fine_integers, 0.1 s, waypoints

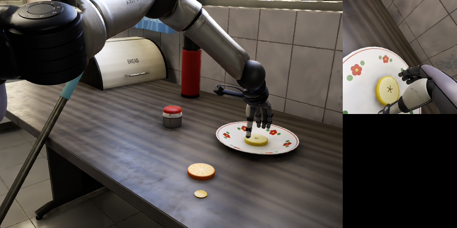R 438 -589 796, 0 -1 -100, 79 -61 0, 77, tips 13 -5 105, 18 84 106, 3 84 106, -10 84 102. Camera -427 -320 1156, 94 -4 -34, -4 -100 1
43804,-58852,79634,28127,13875,-19,7669,1251,-546,10475,1787,8359,10568,335,8409,10552,-1035,8397,10232

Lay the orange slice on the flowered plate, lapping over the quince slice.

40196,-54999,81433,28138,13880,-23,7664,1256,-568,10497,1779,8322,10570,341,8429,10550,-1029,8393,10228
